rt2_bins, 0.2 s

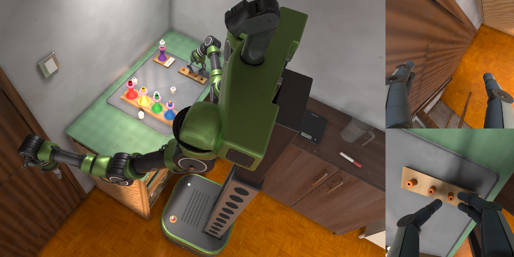R 361 -593 66, 0 0 -100, -94 -33 0, 29, tips 0 -23 146, 12 23 147, -12 22 147. L 707 354 145, 47 10 -88, -86 -18 -48, 126, tips 0 75 145, 12 -74 147, -12 -74 147. Base. Camera 4 596 1325, 14 -53 -84, -92 -39 9

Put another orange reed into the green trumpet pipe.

0 128 128 118 128 128 128 217 128 130 128 128 126 128 128 126 128 128 128 128 128 128 128 0 128 128 128 128 128 128 128 128 128 128 128 128
